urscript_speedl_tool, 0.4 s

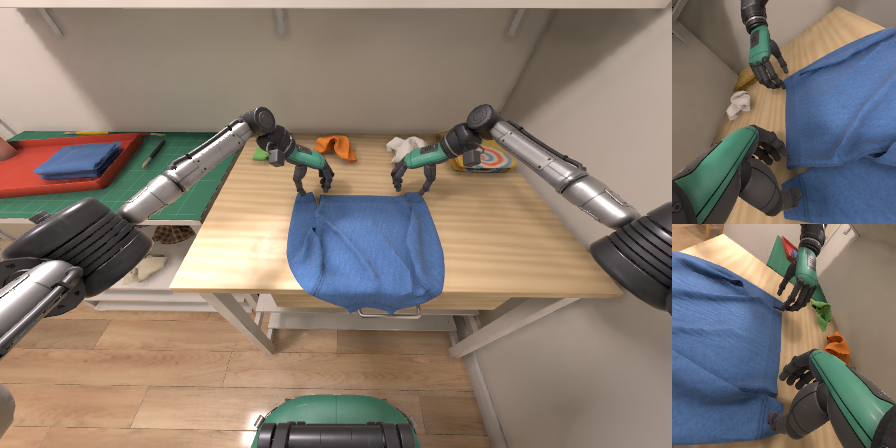R 206 406 483, 0 100 1, -94 0 35, 46, tips 15 16 124, 21 77 126, 4 78 126, -13 78 121, -28 80 109. L -61 406 479, 0 100 0, -94 0 -34, 47, tips 15 -16 124, 21 -78 126, 4 -78 125, -13 -79 122, -27 -80 109. Base. Head 0 38. Camera 453, 0 76 66, 100 0 0

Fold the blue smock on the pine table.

speedl(in_tool([0.001, 0.001, 0.004, 0.00, 0.00, -0.03]), a=5) # right
rq_move(132) # right
set_thumb([0.000, 0.000, 0.000]) # right
set_index([0.000, 0.000, 0.000]) # right
set_middle([0.000, 0.000, 0.000]) # right
set_ring([0.000, 0.000, 0.000]) # right
set_little([0.000, 0.000, 0.000]) # right
speedl(in_tool([0.003, -0.001, 0.005, 0.00, 0.00, 0.02]), a=5) # left
rq_move(130) # left
set_thumb([0.000, 0.000, 0.000]) # left
set_index([0.000, 0.000, 0.000]) # left
set_middle([0.000, 0.000, 0.000]) # left
set_ring([0.000, 0.000, 0.000]) # left
set_little([0.000, 0.000, 0.000]) # left
set_base([0.000, 0.000, 0.000])
set_head([0.00, 0.00])
